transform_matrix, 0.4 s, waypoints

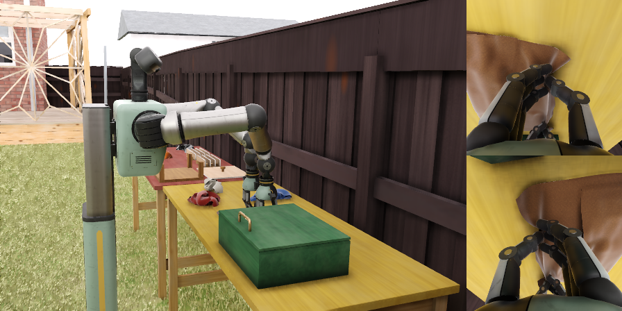R 570 -78 41, 4 0 -100, -100 0 -4, 0, tips 0 -10 145, 23 -3 145, 0 7 148, -23 -3 145. L 564 80 40, 3 1 -100, 100 0 3, 0, tips 0 10 145, 23 3 145, 0 -7 149, -23 2 145. Base. Camera -126 -1734 634, 31 94 -18, 95 -31 1
right matrix: 0.001 -0.999 0.044 0.570 -1.000 -0.001 0.004 -0.078 -0.004 -0.044 -0.999 0.041; gripper: 0.000; thumb: 0.000 -0.010 0.145; index: 0.023 -0.003 0.145; middle: 0.000 0.007 0.148; ring: -0.023 -0.003 0.145
left matrix: -0.004 1.000 0.028 0.564 1.000 0.004 0.008 0.080 0.008 0.028 -1.000 0.040; gripper: 0.000; thumb: 0.000 0.010 0.145; index: 0.023 0.003 0.145; middle: 0.000 -0.007 0.149; ring: -0.023 0.002 0.145
base: 0.000 0.000 0.000

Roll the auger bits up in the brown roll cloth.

right matrix: 0.001 -0.999 0.046 0.556 -1.000 -0.001 0.005 -0.079 -0.005 -0.046 -0.999 0.054; gripper: 0.001; thumb: 0.000 -0.002 0.142; index: 0.023 -0.004 0.145; middle: 0.000 0.000 0.145; ring: -0.023 -0.004 0.144
left matrix: -0.005 0.997 0.076 0.552 1.000 0.004 0.008 0.080 0.007 0.076 -0.997 0.051; thumb: 0.000 0.002 0.142; middle: 0.000 0.002 0.145; ring: -0.023 0.003 0.145
base: 0.000 0.000 -0.001
